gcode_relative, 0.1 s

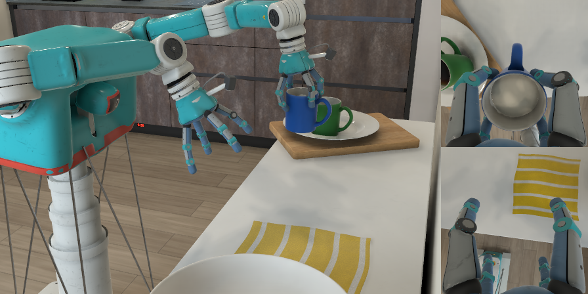R 554 -223 164, 49 7 -87, -52 -78 -35, 126, tips 0 -72 123, 73 0 123, 0 72 124, -68 0 126. L 641 111 169, 22 -1 -98, 66 -73 15, 72, tips 0 39 122, 39 0 123, 0 -46 123, -46 0 123. Camera 932 -1160 572, -35 86 -37, 93 36 -2

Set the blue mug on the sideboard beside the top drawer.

T2 G91 G1 X-2.4 Y-17.2 Z-13.9 A-0.4 B0.0 C0.5 S57.0
